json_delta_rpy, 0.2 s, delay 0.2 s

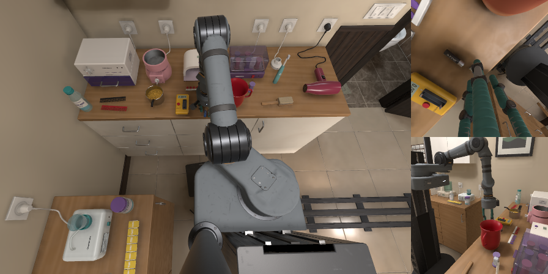R 533 150 35, 10 0 -100, -11 -99 -1, 45. Base. Camera -1 168 903, 40 -1 -92, -2 -100 0

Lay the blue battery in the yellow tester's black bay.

{"arm": {"position": {"x": 0.6, "y": -0.3, "z": -6.6}}}
